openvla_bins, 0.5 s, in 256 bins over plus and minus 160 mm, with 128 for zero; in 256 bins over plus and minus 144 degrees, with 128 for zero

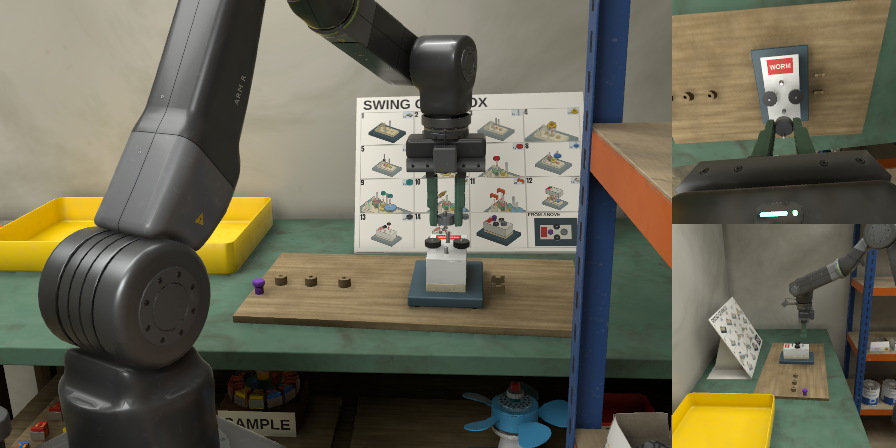R 162 -10 1122, 4 95 30, 98 1 -18, 25. Base. Camera 467, -4 -95 -30

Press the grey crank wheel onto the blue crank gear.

129 156 136 128 128 128 1 128 128 128
